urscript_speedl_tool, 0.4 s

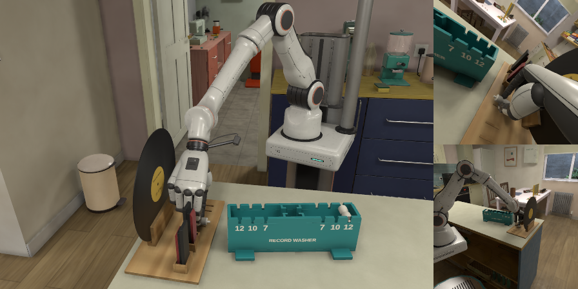R -64 617 813, -1 100 -4, -22 -5 -98, 3, tips 21 48 177, 22 83 178, 9 62 105, -14 57 94, -30 55 85. Base. Camera 1491, -1 43 90, 100 2 0

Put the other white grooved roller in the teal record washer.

speedl(in_tool([0.000, 0.000, 0.000, 0.00, 0.00, 0.00]), a=5)
rq_move(255)
set_thumb([0.002, 0.017, -0.001])
set_index([-0.001, -0.001, -0.001])
set_middle([0.002, -0.002, -0.011])
set_ring([0.000, -0.002, -0.008])
set_little([0.002, 0.002, -0.010])
set_base([0.000, 0.000, 0.000])
